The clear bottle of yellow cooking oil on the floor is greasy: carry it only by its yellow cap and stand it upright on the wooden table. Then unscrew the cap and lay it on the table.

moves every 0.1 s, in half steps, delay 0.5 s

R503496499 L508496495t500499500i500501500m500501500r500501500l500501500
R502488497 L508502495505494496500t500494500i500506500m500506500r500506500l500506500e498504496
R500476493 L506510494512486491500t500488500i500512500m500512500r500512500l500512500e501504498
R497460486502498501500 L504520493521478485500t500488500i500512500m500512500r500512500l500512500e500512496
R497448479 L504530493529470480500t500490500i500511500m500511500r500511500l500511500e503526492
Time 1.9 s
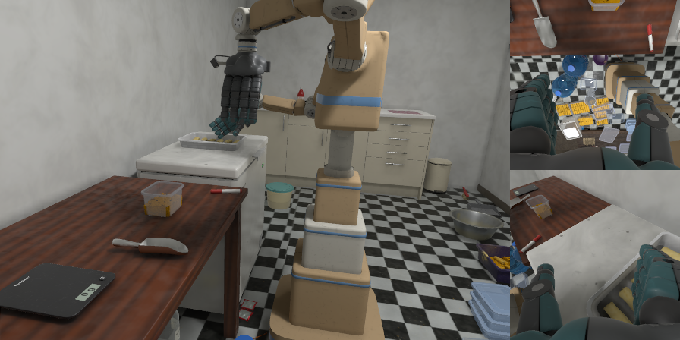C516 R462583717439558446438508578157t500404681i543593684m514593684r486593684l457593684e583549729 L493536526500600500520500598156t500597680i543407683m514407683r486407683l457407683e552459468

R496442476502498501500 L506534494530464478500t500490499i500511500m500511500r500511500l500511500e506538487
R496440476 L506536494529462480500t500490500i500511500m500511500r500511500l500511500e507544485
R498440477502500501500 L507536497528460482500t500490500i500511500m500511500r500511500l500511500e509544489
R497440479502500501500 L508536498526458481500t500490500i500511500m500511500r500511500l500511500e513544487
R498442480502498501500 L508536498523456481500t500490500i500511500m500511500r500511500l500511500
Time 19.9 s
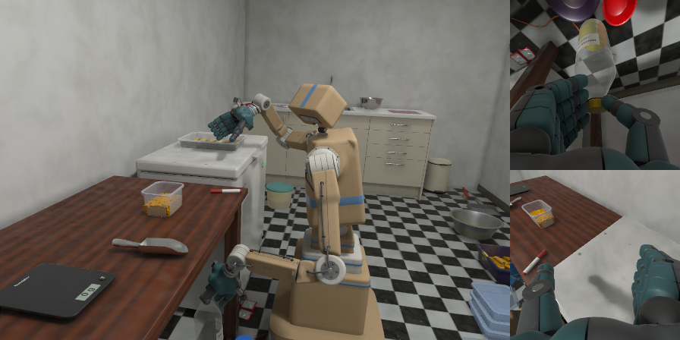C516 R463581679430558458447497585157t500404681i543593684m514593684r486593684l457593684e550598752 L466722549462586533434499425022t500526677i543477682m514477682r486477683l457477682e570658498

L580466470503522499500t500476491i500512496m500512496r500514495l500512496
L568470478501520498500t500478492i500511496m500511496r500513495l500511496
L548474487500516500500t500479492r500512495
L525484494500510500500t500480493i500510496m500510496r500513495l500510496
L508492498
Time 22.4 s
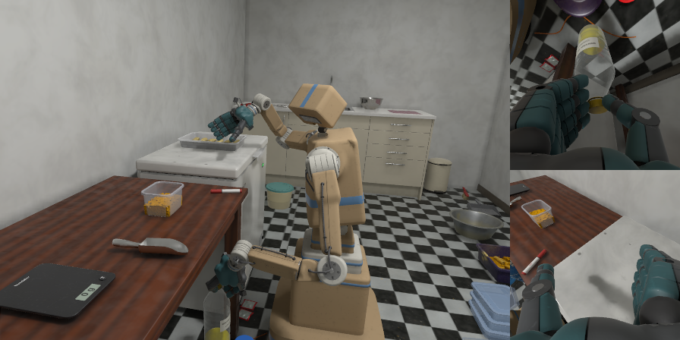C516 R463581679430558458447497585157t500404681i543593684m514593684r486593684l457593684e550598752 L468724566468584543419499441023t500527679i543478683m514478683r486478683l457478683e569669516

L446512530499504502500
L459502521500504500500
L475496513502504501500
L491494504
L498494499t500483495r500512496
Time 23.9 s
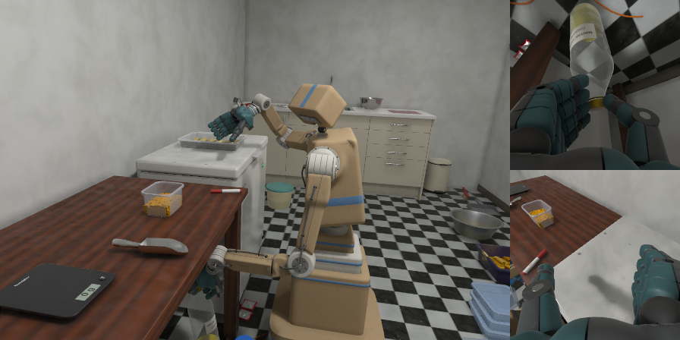C516 R463581679430558458447497585157t500404681i543593684m514593684r486593684l457593684e550597752 L446739583466584542420499440024t500528679i543479683m514479683r486479683l457479683e548673535

L501504498
L501504498
L500504500
L502504501
L504494498
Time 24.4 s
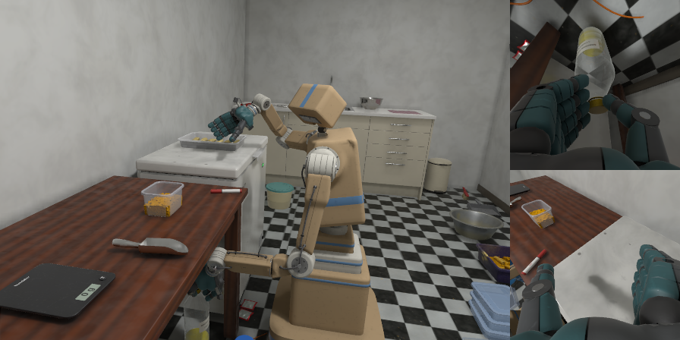C516 R463581679430558458447497585157t500404681i543593684m514593684r486593684l457593684e550597752 L446741583466584542420499440024t500528679i543479683m514479683r486479683l457479683e548673536

hold
hold
hold
L500496500
hold
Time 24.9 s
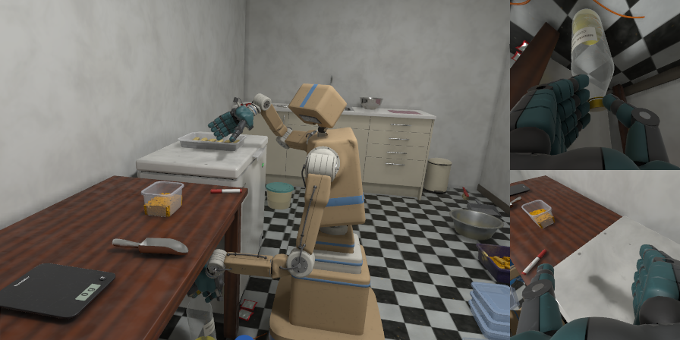C516 R463581679430558458447497585157t500404681i543593684m514593684r486593684l457593684e550598752 L446743583466584543420498440024t500528679i543479683m514479683r486479683l457479683e548673536

hold
hold
hold
hold
L502500501500500500500t500492498i500503499m500503499r500505498l500503499
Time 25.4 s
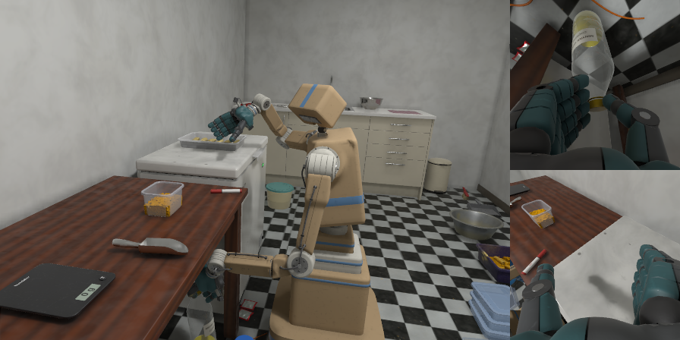C516 R463581679430558458447497585157t500404681i543593684m514593684r486593684l457593684e550597752 L446743583466584542420499440024t500528679i543479683m514479683r486479683l457479683e548673536

L503500502498500499500t500499500i500501500m500501500r500501500l500501500
L509500501t500501500i500499500m500499500r500499500l500499500
L511500502499498497500t500501500i500498500m500498500r500498500l500498500
L511500502t500501500i500498500m500498500r500498500l500498500
L511502502499498497500t500502500i500498500m500498500r500497500l500498500
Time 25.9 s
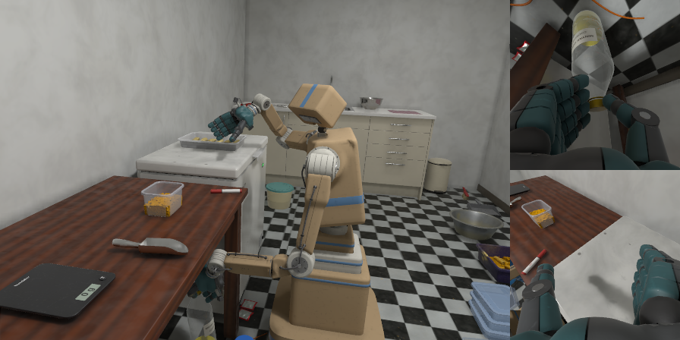C516 R463581679430558458447497585157t500404681i543593684m514593684r486593684l457593684e550597752 L446743583466584542420498440024t500528679i543479683m514479683r486479683l457479683e548673536

L511502502t500508500i500491500m500491500r500490500l500491500
L511498502498500499500t500516500i500485500m500485500r500482500l500485500
L511498502498500499500t500519500i500481500m500481500r500478500l500481500
L508498503499498497500t500516500i500484500m500484500r500481500l500484500
L507498504t500509500m500490500r500490500
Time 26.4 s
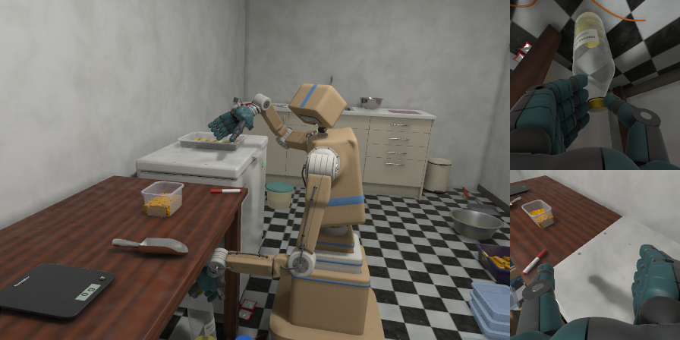C516 R463581679430558458447497585157t500404681i543593684m514593684r486593684l457593684e550598752 L448743583467585541421499439029t500531680i543476683m514476683r486476683l457476683e550674537

L505496503498500499500
L506498501m500499500r500499500
L504498500
hold
L503496499
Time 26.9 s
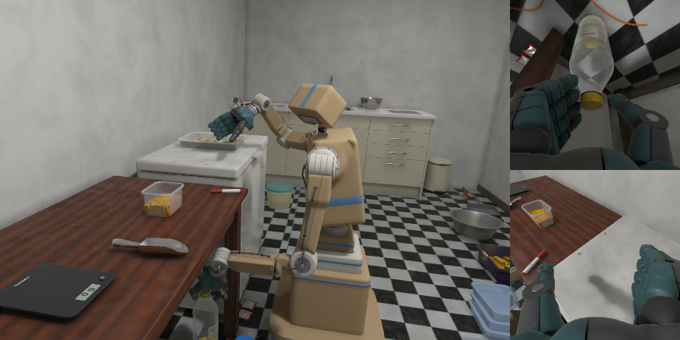C516 R463581679430558458447497585157t500404681i543593684m514593684r486593684l457593684e550598752 L451744584468586540422500438067t500548680i543455683m514455683r486455683l457455683e551674539

hold
hold
L501498498
hold
hold
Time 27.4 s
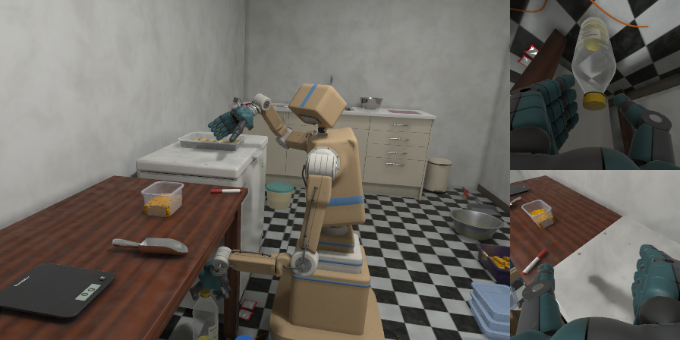C516 R463581679430558458447497585157t500404681i543593684m514593684r486593684l457593684e550598752 L452744585469587539422500438071t500550680i543453683m514453683r486453683l457453683e552675539

hold
hold
hold
hold
hold
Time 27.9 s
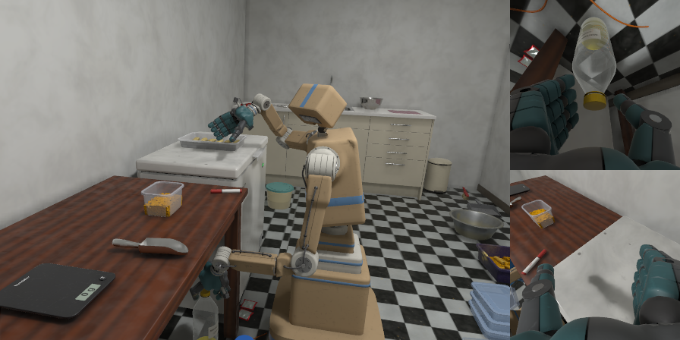C516 R463581679430558458447497585157t500404681i543593684m514593684r486593684l457593684e550598752 L452744585469587539422500438071t500550680i543453683m514453683r486453683l457453683e552675539

hold
hold
L503498499500498500500t500498500i500502500m500502500r500502500l500502500
L506500499t500492500i500508500m500508500r500508500l500508500
L507500500t500488500i500512500m500512500r500512500l500512500
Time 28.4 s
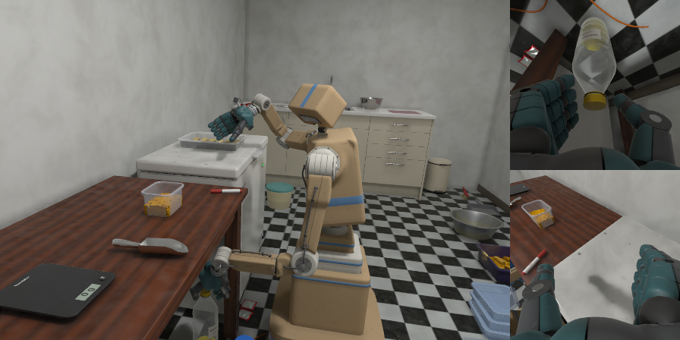C516 R463581679430558458447497585157t500404681i543593684m514593684r486593684l457593684e550598752 L452744585469587539422500438071t500550680i543453683m514453683r486453683l457453683e552675539

L507498500t500488500i500512500m500512500r500512500l500512500
Lt500488500i500512500m500512500r500512500l500512500
Lt500488500i500512500m500512500r500512500l500512500
Lt500488500i500510500m500510500r500510500l500510500
L500498500t500502500i500505500m500505500r500505500l500505500
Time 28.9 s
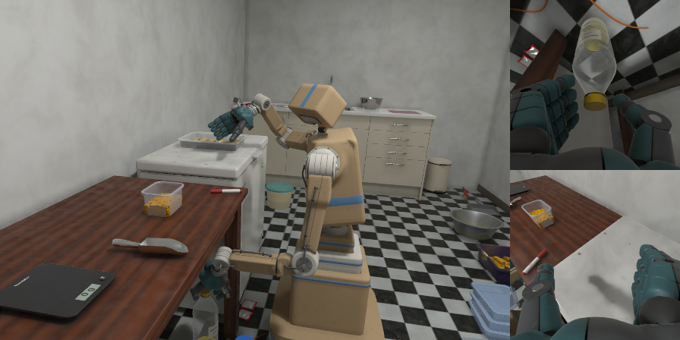C516 R463581679430558458447497585157t500404681i543593684m514593684r486593684l457593684e550598752 L453744585469587539422500437064t500547680i543457683m514457683r486457683l457457683e553675540

Lt500493498
L501498498501500498500t500477492i500509497m500509497r500508497l500509497
Lt500461484i500515495m500515495r500514495l500515495
Lt500459481i500517494m500517494r500517494l500517494
Li500518494m500518494r500518494l500518494
